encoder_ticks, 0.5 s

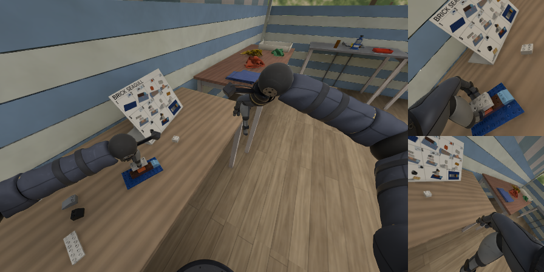R joints 86 50 -68 113 -117 90 -122, 548 -196 242, 0 0 -100, 100 0 0, 96, tips 15 -12 123, 21 106 124, 4 106 125, -13 107 122, -28 104 102. L joints 64 48 -72 115 36 -97 90, 537 228 72, 0 0 -100, -86 -51 0, 27, tips 16 -25 124, 24 -67 125, 7 -67 125, -10 -43 56, -22 -41 51. Torso joints 603. Base. Camera 133 -10 561, 74 -8 -67, -11 -99 0
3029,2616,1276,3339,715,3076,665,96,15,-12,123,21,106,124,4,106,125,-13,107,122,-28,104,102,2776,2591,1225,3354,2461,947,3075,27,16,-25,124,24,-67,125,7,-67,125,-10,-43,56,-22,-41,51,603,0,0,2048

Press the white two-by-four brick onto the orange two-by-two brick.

3029,2615,1276,3339,715,3076,665,96,15,-12,123,21,106,124,4,106,125,-13,107,122,-28,104,102,2769,2590,1222,3351,2454,954,3076,12,16,-41,120,23,-59,123,6,-59,122,-10,-44,55,-21,-41,51,603,0,0,2048
